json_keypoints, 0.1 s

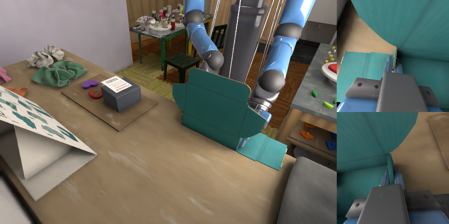R 500 7 811, 71 -4 -70, -5 -100 0, 14. L 529 216 801, 66 -7 -75, -10 -99 0, 6. Base. Camera 1021 245 1286, -65 -41 -64, -54 84 1
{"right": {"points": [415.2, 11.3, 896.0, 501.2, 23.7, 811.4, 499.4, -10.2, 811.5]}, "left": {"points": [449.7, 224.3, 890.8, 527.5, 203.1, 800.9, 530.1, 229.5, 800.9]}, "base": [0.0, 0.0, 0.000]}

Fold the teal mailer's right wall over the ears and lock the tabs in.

{"right": {"points": [416.4, 10.7, 880.4, 503.0, 21.3, 796.6, 501.7, -9.7, 797.0]}, "left": {"points": [449.6, 223.5, 880.5, 526.4, 205.2, 789.6, 528.5, 225.1, 789.6]}, "base": [-0.1, 0.1, 0.000]}
